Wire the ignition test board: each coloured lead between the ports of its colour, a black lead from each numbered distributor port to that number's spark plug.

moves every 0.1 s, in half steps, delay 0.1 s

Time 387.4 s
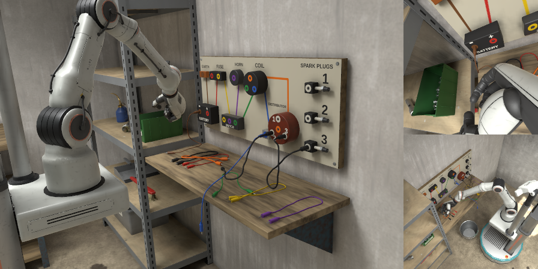C515 R446578667432546557573551546009t524545655i525590657m509561605r486557594l470555585e423475536

R488542498501472474500
R501544506501472474500
R511546512503474476500
R518550515503474476500
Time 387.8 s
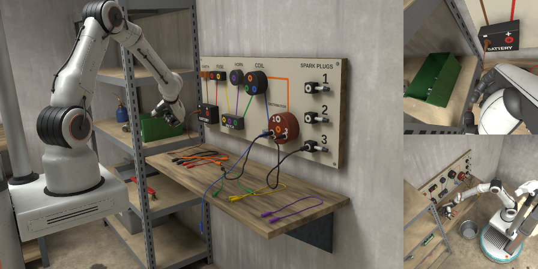C515 R444588667431558543570536562009t524545655i525590657m509561605r486557594l470555585e426478541

R520550519503474476500
R522550519503474474500
R524550519503474474500
R524548519503474474500
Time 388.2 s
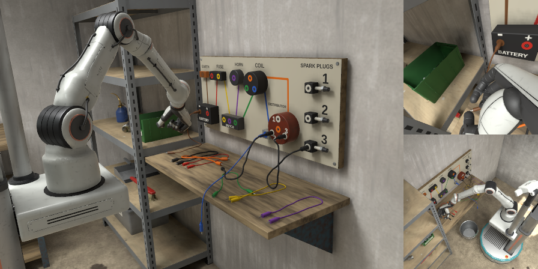C515 R449600671435570530560523576009t524545655i525590657m509561605r486557594l470555585e431486549

R522548519503476474500
R520548519503476474500
R518548519505474474500
R518550517505474476500
